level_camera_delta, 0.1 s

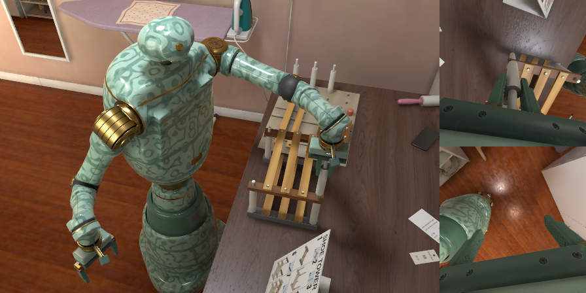R -413 1185 700, 0 100 0, -60 0 -80, 110. L 296 992 898, 0 100 0, -96 0 27, 25. Base. Camera 1305, -2 70 72, 100 3 0

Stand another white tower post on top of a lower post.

R500500500 L501503504499500501476 B500500500
